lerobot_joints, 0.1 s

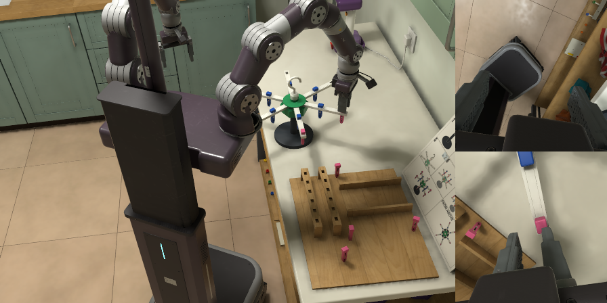R joints 34 34 26 86 2 33 -121, 417 -419 209, 1 2 -100, 100 -9 1, 26. L joints 5 14 31 102 0 34 35, 413 219 273, 0 0 -100, 64 -77 0, 94. Torso joints 836. Base. Camera -1031 -707 1363, 65 34 -68, 40 -91 -7
{"right_j1.pos": 33.6, "right_j2.pos": 33.9, "right_j3.pos": 26.2, "right_j4.pos": 86.5, "right_j5.pos": 2.3, "right_j6.pos": 33.3, "right_j7.pos": -120.6, "right_grip.pos": 27, "left_j1.pos": 5.1, "left_j2.pos": 13.7, "left_j3.pos": 30.7, "left_j4.pos": 101.9, "left_j5.pos": 0.2, "left_j6.pos": 33.9, "left_j7.pos": 34.7, "left_grip.pos": 100, "t1.pos": 836.4, "forward.pos": 0.0, "left.pos": 0.0, "turn_left.pos": 0.0}

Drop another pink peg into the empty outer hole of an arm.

{"right_j1.pos": 40.5, "right_j2.pos": 28.1, "right_j3.pos": 29.4, "right_j4.pos": 93.6, "right_j5.pos": 2.1, "right_j6.pos": 29.0, "right_j7.pos": -119.0, "right_grip.pos": 27, "left_j1.pos": 5.1, "left_j2.pos": 13.6, "left_j3.pos": 30.7, "left_j4.pos": 101.9, "left_j5.pos": 0.2, "left_j6.pos": 33.9, "left_j7.pos": 34.8, "left_grip.pos": 100, "t1.pos": 836.3, "forward.pos": 0.0, "left.pos": 0.0, "turn_left.pos": 0.0}
